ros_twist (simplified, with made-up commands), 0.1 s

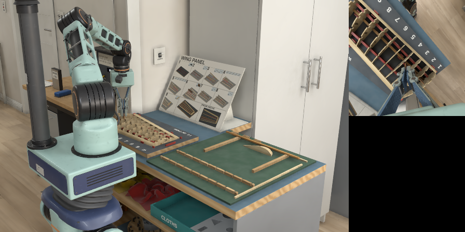R 433 449 92, 1 1 -100, -88 47 0, 2. Base. Camera -592 -1081 701, 62 72 -33, 76 -65 -1

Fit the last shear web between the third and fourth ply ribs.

twist: {linear: {x: -0.001, y: -0.005, z: -0.026}, angular: {x: -0.04, y: 0.01, z: 0.00}}
gripper: {position: 0.000}
cmd_vel: {linear: {x: 0.000, y: 0.000}, angular: {z: 0.00}}
